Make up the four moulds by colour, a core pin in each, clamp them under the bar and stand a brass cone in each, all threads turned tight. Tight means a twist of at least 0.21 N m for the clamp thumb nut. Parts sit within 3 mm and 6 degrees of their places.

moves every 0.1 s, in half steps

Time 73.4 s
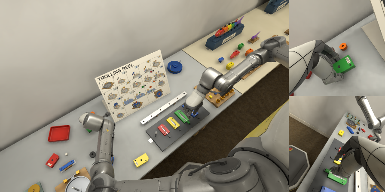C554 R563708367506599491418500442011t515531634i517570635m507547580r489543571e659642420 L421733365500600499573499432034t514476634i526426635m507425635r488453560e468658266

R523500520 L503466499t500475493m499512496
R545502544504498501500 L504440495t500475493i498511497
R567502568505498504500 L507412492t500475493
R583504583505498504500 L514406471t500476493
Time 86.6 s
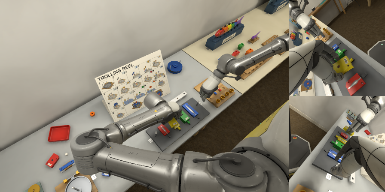C554 R592711399502600496419499441011t515531634i517570636m507547580r489543571e686618418 L536712364499600498413498451034t514475634i525424635m507424635r489453560e460633291

R593498584504498501500 L527558528504472499500t500477494
R593500584504498501500 L512556508504488499500t500477494
R580516572504498501500e526482485 L502538501t500477493
R556544549e503512497 L501518498t500477493
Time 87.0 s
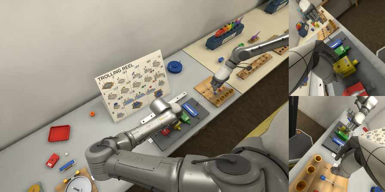C554 R611712417500600499420499440011t515531634i517570636m507547580r489543571e695609413 L540723368500600499420499440034t514475634i525424635m507425635r489453560e465647290

R531558527503498499500 Lt500477494
R512554508 Lt500477494
R501536498 Lt500477494
Lt500477494
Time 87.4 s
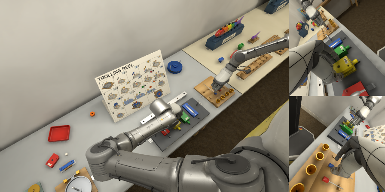C554 R615723421500600500420500440011t515531634i517570636m507547580r489543571e694615414 L540723368500600499420500440034t514475634i525424635m507425635r489453560e466647290

R499500496 Lt500477494
Lt500476494
Lt499476494
Lt499476494
Lt499476493
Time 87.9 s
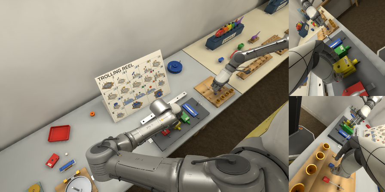C554 R615724421500600500420500440011t515531634i517570636m507547580r489543571e694615414 L540723368500600499420500440034t514475634i525424635m507425635r489453560e466647290

R497498495 L497498495t499476493
Lt499476493
R497496495 Lt499477493
Lt499477493
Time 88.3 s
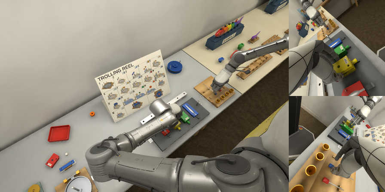C554 R615723420500600500420500440011t515531634i517570636m507547580r489543571e694615414 L540723368500600500420500440034t514475634i525424635m507425635r489453560e465647289

Lt499477494
R501500498 Lt499475493i499512497
R501512498 L501504498t499474492m500513495
R499524497t500502500i500498500 L499510496t499474492
R499530497t501505500i500495500 L499512496t499474492
